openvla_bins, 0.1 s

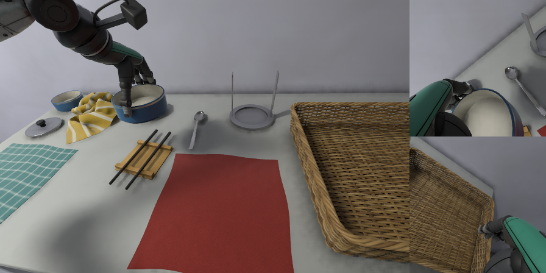R 459 39 90, 9 76 64, 32 -63 71, 96, tips 15 -12 123, 21 106 124, 4 106 125, -13 107 122, -28 104 102. L -149 -92 426, 8 76 64, -16 65 -75, 96, tips 16 21 119, 22 -111 122, 4 -109 125, -12 -105 123, -28 -101 104. Base. Head 20 26. Camera 370, -9 -76 -64

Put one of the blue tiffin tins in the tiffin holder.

128 128 128 128 128 128 255 128 128 128 128 128 128 128 128 128 128 128 128 128 128 128 128 128 128 128 128 128 255 128 128 128 128 128 128 128 128 128 128 128 128 128 128 128 139 127 128 128 128
